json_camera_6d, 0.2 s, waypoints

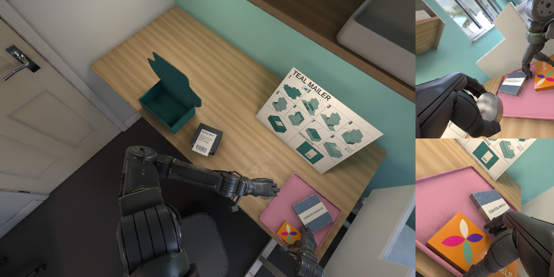R 372 417 822, -3 37 93, 68 -68 29, 79, tips 13 -7 104, 18 85 106, 3 85 105, -10 85 103, -23 85 88. L 224 212 757, 40 33 85, -91 10 39, 48, tips 12 -10 104, 18 -70 105, 4 -71 105, -11 -64 102, -23 -66 92. Base. Camera 1736, 1 -34 -94
{"right": {"position": [0.372, 0.417, 0.822], "rotation": [-0.733, -0.641, 0.227, 0.679, -0.675, 0.288], "gripper": 0.079, "thumb": [0.013, -0.007, 0.104], "index": [0.018, 0.085, 0.106], "middle": [0.003, 0.085, 0.105], "ring": [-0.010, 0.085, 0.103], "little": [-0.023, 0.085, 0.088]}, "left": {"position": [0.224, 0.212, 0.757], "rotation": [-0.042, 0.938, -0.344, -0.915, 0.102, 0.391], "gripper": 0.048, "thumb": [0.012, -0.010, 0.104], "index": [0.018, -0.070, 0.105], "middle": [0.004, -0.071, 0.105], "ring": [-0.011, -0.064, 0.102], "little": [-0.023, -0.066, 0.092]}, "base": [0.000, 0.000, 0.000]}

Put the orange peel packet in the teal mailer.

{"right": {"position": [0.378, 0.411, 0.824], "rotation": [-0.733, -0.640, 0.228, 0.680, -0.688, 0.255], "gripper": 0.072, "thumb": [0.013, 0.003, 0.106], "index": [0.018, 0.082, 0.106], "middle": [0.003, 0.082, 0.105], "ring": [-0.010, 0.082, 0.102], "little": [-0.023, 0.082, 0.089]}, "left": {"position": [0.224, 0.211, 0.757], "rotation": [-0.042, 0.938, -0.344, -0.915, 0.102, 0.391], "gripper": 0.033, "thumb": [0.014, -0.037, 0.098], "index": [0.017, -0.055, 0.104], "middle": [0.004, -0.060, 0.104], "ring": [-0.010, -0.063, 0.102], "little": [-0.023, -0.066, 0.092]}, "base": [0.000, 0.000, 0.000]}
